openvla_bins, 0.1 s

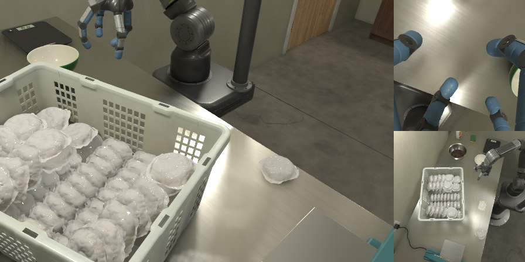R -222 -224 936, -19 81 55, -52 -56 64, 114, tips 0 -65 146, 52 0 147, 0 65 147, -13 0 143. Camera 619, 7 -78 -62

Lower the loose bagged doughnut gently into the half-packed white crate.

132 133 125 127 125 126 193 128 128 128 128 128 128 128 128 128 131 128 126
